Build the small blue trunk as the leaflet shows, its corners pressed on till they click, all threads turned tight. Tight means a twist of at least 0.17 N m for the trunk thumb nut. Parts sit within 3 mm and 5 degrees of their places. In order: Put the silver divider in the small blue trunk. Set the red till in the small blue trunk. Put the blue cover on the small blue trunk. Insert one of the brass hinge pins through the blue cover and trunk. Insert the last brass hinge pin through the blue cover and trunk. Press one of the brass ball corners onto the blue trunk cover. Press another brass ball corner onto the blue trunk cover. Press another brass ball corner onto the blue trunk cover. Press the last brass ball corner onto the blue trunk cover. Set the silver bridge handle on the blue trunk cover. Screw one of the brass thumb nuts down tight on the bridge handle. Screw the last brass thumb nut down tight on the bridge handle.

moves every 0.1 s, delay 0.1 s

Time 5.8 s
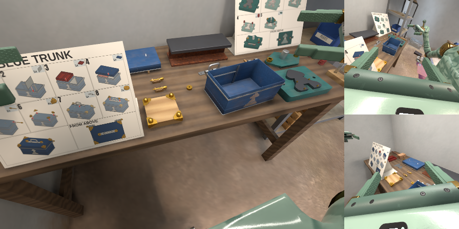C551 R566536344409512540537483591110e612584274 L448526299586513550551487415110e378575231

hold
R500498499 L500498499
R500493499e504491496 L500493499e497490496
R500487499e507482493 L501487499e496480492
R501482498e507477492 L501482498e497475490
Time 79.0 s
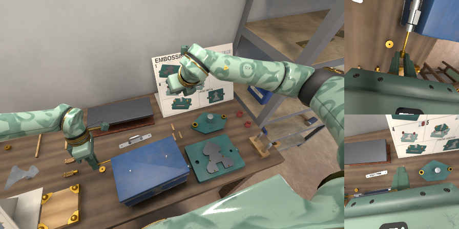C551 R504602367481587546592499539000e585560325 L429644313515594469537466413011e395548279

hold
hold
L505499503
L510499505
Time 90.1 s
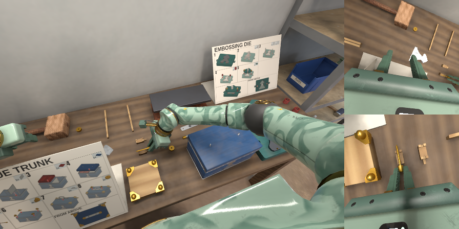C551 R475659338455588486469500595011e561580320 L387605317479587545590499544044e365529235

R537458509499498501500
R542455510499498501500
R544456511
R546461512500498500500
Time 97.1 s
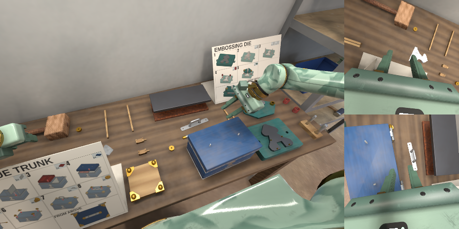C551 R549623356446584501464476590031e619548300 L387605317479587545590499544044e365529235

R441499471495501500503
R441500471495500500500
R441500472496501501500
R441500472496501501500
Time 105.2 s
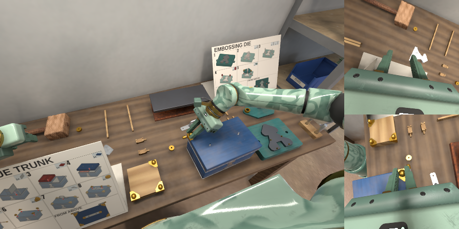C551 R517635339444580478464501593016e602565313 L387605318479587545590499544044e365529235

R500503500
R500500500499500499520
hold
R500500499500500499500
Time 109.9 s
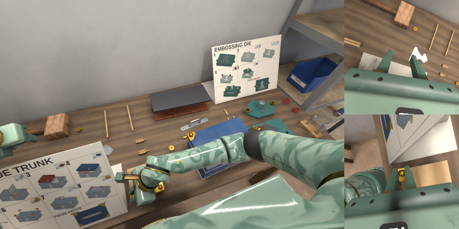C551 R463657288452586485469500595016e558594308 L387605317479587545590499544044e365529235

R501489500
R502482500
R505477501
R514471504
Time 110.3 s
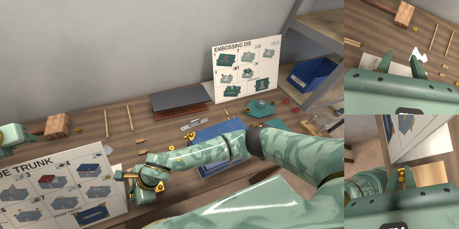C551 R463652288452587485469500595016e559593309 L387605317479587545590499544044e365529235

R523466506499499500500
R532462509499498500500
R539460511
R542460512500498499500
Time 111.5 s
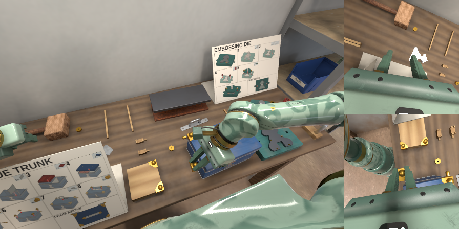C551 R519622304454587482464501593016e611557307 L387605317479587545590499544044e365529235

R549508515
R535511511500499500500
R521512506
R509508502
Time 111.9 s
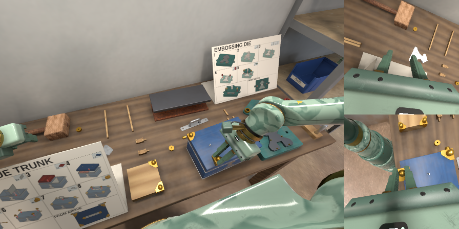C551 R537626309454587481463501593016e622546296 L386605317479587545590499544044e364529235

hold
R500500500
hold
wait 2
R495501498500500499500
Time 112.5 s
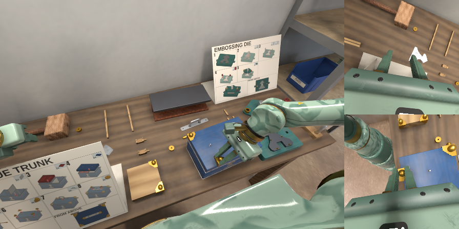C551 R539628310454587481463501593016e622545296 L387605317479587545590499544044e365529235

R489502495
R484503493501499498500
R482504492501499498500
R483506493500500498500
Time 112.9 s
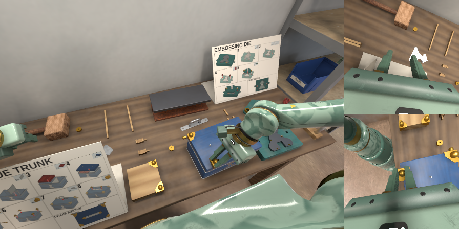C551 R533629308456588481462501593016e620548298 L387605317479587545590499544044e365529235

R487508495
R493509498
R499509500
R501507502
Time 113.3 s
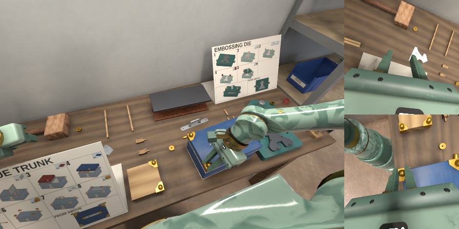C551 R529632306458589481462502593016e616554302 L387605317479587545590499544044e365529235

R501504503
R501504502
R501505501
R501506501
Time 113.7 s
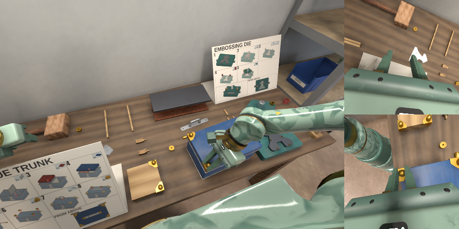C551 R529635307457588481462502593016e616555302 L387605317479587545590499544044e365529235

R501507501
R501509501501500499500
R501511501
R501512501
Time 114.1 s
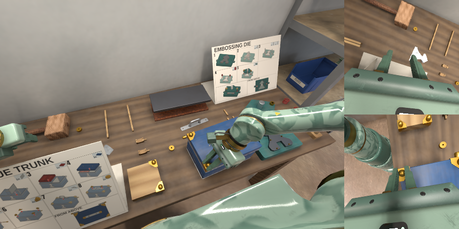C551 R529635308457588482462501593016e616555302 L387605318479587545590499544044e365529235

hold
hold
R501508501
R501505500
R500503500
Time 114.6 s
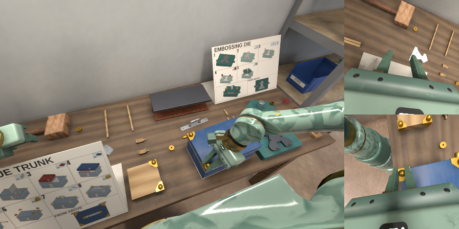C551 R529636308457588482462501593016e616555302 L387605318479587545590499544044e365529235

R500501500499500499520
R500500500
hold
hold
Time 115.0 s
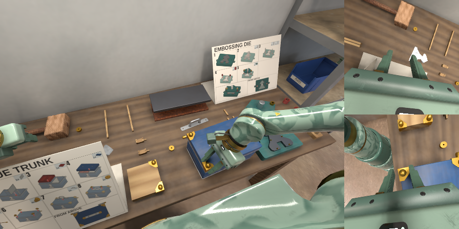C551 R529635307458589481462502592036e616555302 L387605318479587545590499544044e365529235

R500499500
R500495499
R497490499
R488491497501501499500
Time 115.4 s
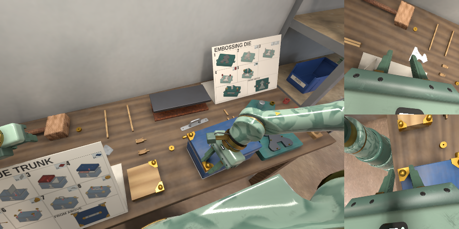C551 R529635307458589481462502592036e616555302 L387605317479587545590499544044e365529235

R477496493e486510513
R463506489501501499500
R452515486501502499500
R446520485501502498500
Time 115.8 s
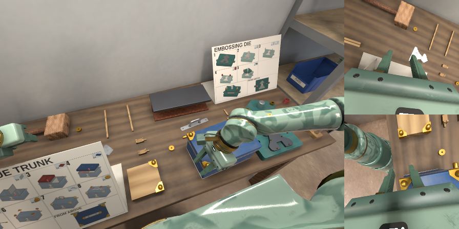C551 R519633304459589483463501593036e609560307 L387604317479587545590499544044e365529235

R446521485502502498500
R450520485502502498500
R456517486501502499500
R468512490
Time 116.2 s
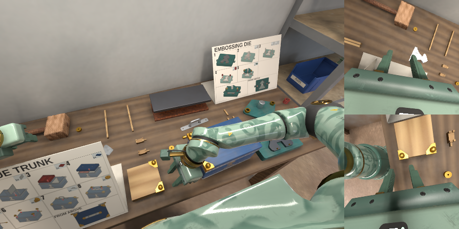C551 R497643298461591485466501594036e588577314 L387605317479587545590499544044e365529235

R481507494501501500500
R492503497
hold
hold
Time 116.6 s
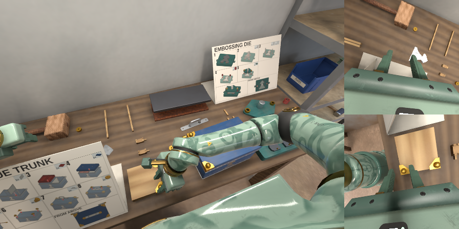C551 R487646295462591487467500594036e578583314 L387604317479587545590499544044e365529235

R501505500
R501511500500501500500
R501516500
R501519501500502500500
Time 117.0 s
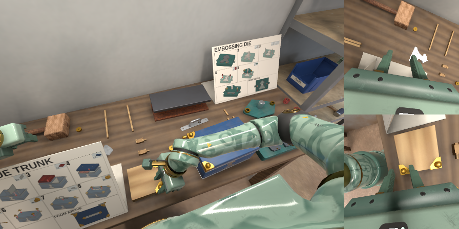C551 R487649295462591487468500595036e578584313 L387605317479587545590499544044e365529235

R500519500
R500515500
R500510500
R501506500
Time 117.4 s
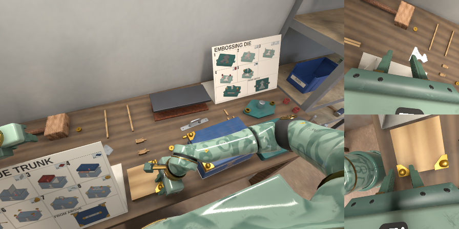C551 R487656295461591487469500595036e577587311 L387605317479587545590499544044e365529235

hold
R501502499
hold
R501502500499500500464
hold
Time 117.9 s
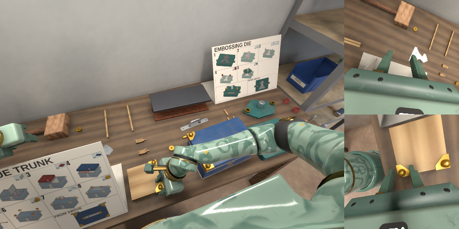C551 R487658296461591488469499595036e577587310 L387605317479587545590499544044e365529235

hold
hold
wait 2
R501496500
R501490500
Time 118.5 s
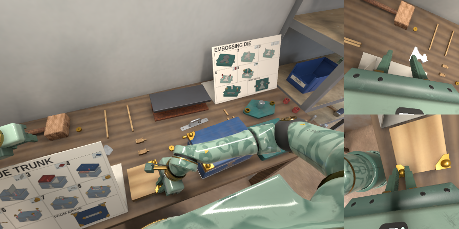C551 R487658296461591487469500595016e577587310 L387605318479587545590499544044e365529235

R501482500
R505477501
R514471504500499500500
R524466508
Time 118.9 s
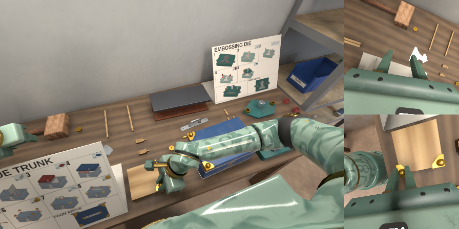C551 R488651296461591487469500595016e579584312 L387605317479587545590499544044e365529235

R533461511500499500500
R538458513
R541457513500499499500
R542459513500498499500
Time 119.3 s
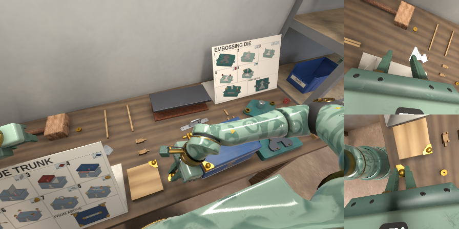C551 R501634300461591487469499595016e593572314 L387605317479587545590499544044e365529235

R544466515
R548476516
R553487517499499500500
R556495519500498500500
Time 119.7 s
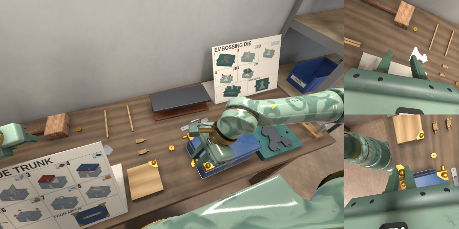C551 R520620306462591487467500594016e612554307 L387605317479587545590499544044e365529235

R558499520
R558500519500499499500
R558500519
R557500519500499499500
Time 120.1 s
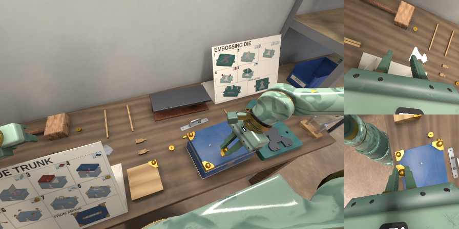C551 R545619315462591486465500594016e625539292 L387605317479587545590499544044e365529235

R556502519500498500500
R554506518
R549514516
R541522514500499499500
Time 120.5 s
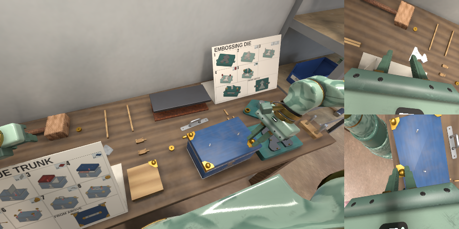C551 R569620323462591485464500593016e629531283 L387605317479587545590499544044e365529235

R528521510
R517515506
R508508502
hold
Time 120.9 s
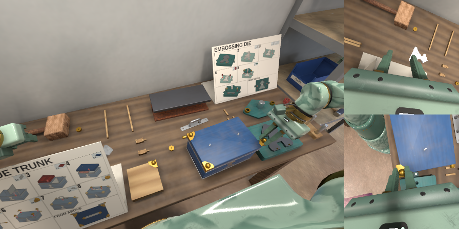C551 R583628327462591485463501593016e628533284 L387605317479587545590499544044e365529235

hold
hold
hold
hold
R499504500
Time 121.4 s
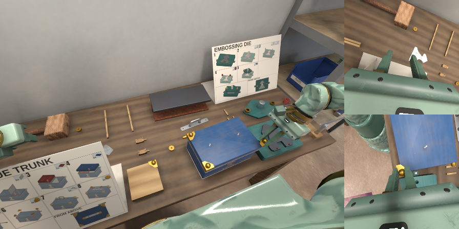C551 R583629327463592485463500593016e628533285 L387605317479587545590499544044e365529235

R499509500
R498511500
R498510501500501500500
R497508501
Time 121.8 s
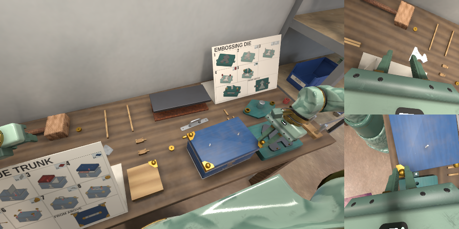C551 R583632327463591485463501593016e628535286 L387605317479587545590499544044e365529235

R497505501
R497504501
R498505501
R499506500
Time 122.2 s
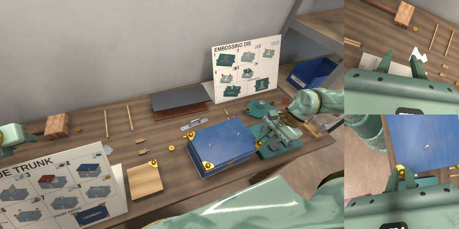C551 R582635328463592485464501593016e627537288 L387604317479587545590499544044e365529235

R499507500
R499508500
R499510500
R499511500
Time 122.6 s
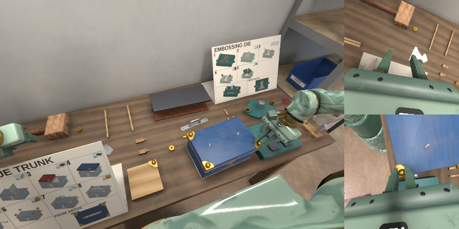C551 R582636329462591485464500593016e627538289 L387605318479587545590499544044e365529235

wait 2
R499508500
R499505500
R499502500
R499500500501500500520
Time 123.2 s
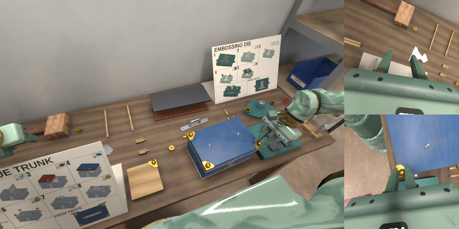C551 R582636328462591485464501593016e627537289 L387605318479587545590499544044e365529235

hold
R500500500
hold
R500498500
R500493500
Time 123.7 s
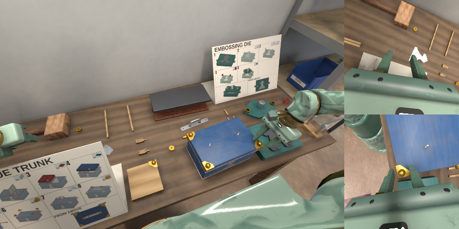C551 R582636328462592486464500593036e627537288 L387604317479587545590499544044e365529235

R499486500
R493480499500502499500
R484476498500504499500
R468480497500508498500
